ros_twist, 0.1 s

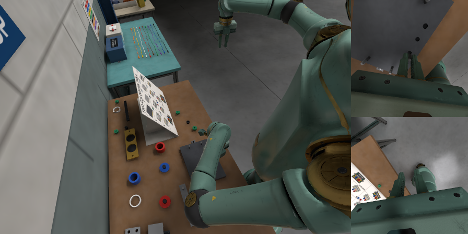R 442 -523 321, 0 0 -100, -87 -50 0, 23. L 287 46 54, 0 1 -100, -54 -84 -1, 9. Base. Camera 227 429 806, 35 -55 -76, -89 -44 -10

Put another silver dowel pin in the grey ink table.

right_twist: {linear: {x: 0.000, y: 0.000, z: 0.000}, angular: {x: 0.00, y: 0.00, z: 0.00}}
right_gripper: {position: 0.023}
left_twist: {linear: {x: -0.003, y: 0.003, z: -0.010}, angular: {x: 0.00, y: 0.00, z: 0.00}}
left_gripper: {position: 0.000}
cmd_vel: {linear: {x: 0.000, y: 0.000}, angular: {z: 0.00}}
